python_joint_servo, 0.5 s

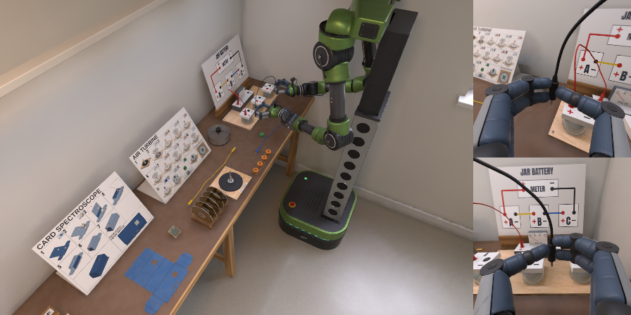R joints -5 -30 102 111 -37 -30, 462 -135 995, 100 0 0, 0 -100 6, 4, tips 0 -12 126, 12 9 130, -12 10 130. L joints -32 -28 100 34 21 58, 462 137 994, 94 34 -1, 34 -94 1, 5, tips 0 13 127, 12 -9 130, -12 -10 130. Torso joints 742. Base. Camera -161 1421 2138, 34 -59 -73, -87 -48 -2
right.servo_j([-0.095, -0.523, 1.782, 1.937, -0.650, -0.525])
right.gripper.move(0.004)
right.move_thumb(0.000, -0.012, 0.126)
right.move_index(0.012, 0.009, 0.130)
right.move_middle(-0.012, 0.010, 0.130)
left.servo_j([-0.558, -0.483, 1.748, 0.597, 0.365, 1.014])
left.gripper.move(0.005)
left.move_thumb(0.000, 0.013, 0.127)
left.move_index(0.012, -0.009, 0.130)
left.move_middle(-0.012, -0.010, 0.130)
torso.move(0.742)
base.move(0.000, 0.000, 0.000)

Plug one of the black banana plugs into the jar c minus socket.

right.servo_j([-0.094, -0.528, 1.803, 1.914, -0.647, -0.498])
right.gripper.move(0.000)
right.move_thumb(0.000, -0.005, 0.122)
right.move_index(0.012, 0.003, 0.126)
right.move_middle(-0.012, 0.003, 0.127)
left.servo_j([-0.558, -0.491, 1.773, 0.623, 0.351, 0.986])
left.gripper.move(0.000)
left.move_thumb(0.000, 0.006, 0.123)
left.move_index(0.012, -0.002, 0.126)
left.move_middle(-0.012, -0.003, 0.126)
torso.move(0.726)
